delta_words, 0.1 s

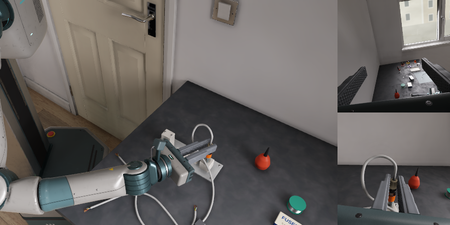R 147 676 549, 81 16 56, 57 -1 -82, 17. L -85 236 839, 79 7 -61, -61 0 -79, 128. Camera 1575, 2 70 71, 100 -3 0

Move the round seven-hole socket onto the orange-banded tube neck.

R down 11 tipleft 1 close 17 L near 1
